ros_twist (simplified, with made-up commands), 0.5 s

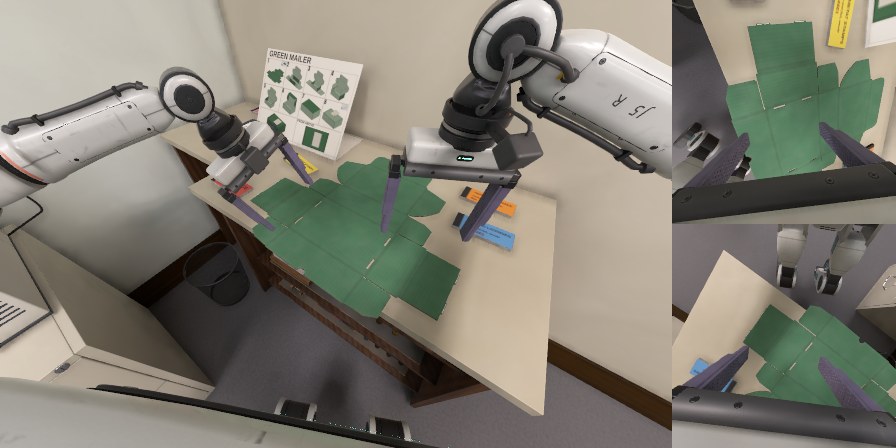R 428 -104 151, 0 0 -100, 0 100 0, 128. L 511 177 100, 20 -36 -91, 80 -47 36, 128. Base. Camera 148 12 447, 66 10 -74, 15 -99 0

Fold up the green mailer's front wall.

right_twist: {linear: {x: 0.000, y: 0.000, z: 0.000}, angular: {x: 0.00, y: 0.00, z: 0.00}}
right_gripper: {position: 0.128}
left_twist: {linear: {x: -0.074, y: 0.021, z: 0.017}, angular: {x: 0.02, y: 0.38, z: 0.00}}
left_gripper: {position: 0.128}
cmd_vel: {linear: {x: 0.000, y: 0.000}, angular: {z: 0.000}}
